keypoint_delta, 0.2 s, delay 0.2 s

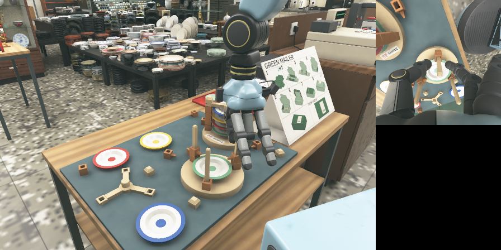R 132 359 583, 1 100 -4, 23 -4 -97, 32, tips 0 -29 175, 30 122 159, 0 27 178, -30 124 158. Camera 480, 0 47 88, 100 0 0

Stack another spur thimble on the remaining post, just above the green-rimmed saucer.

R470410525516502500488499488t500500500i500504497m500500500r500501499
